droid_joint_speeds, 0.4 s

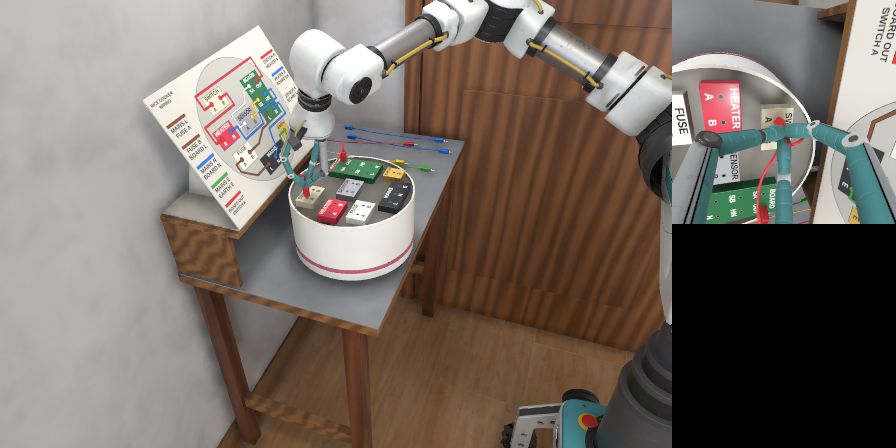R joints 130 19 -110 86 100 -84 95, 747 -77 951, 24 -15 -96, 81 -51 28, 0, tips 0 -4 200, 6 3 201, -7 4 201. Torso joints 195. Base. Camera 351 764 1553, 29 -73 -61, -94 -32 -7

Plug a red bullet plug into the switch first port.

[-0.03, 0.00, -0.01, 0.01, -0.02, 0.02, 0.01, 1.00, 0.000, 0.019, -0.006, -0.018, -0.009, -0.010, 0.020, -0.010, -0.009, 0.000, 0.000, 0.000, 0.000]
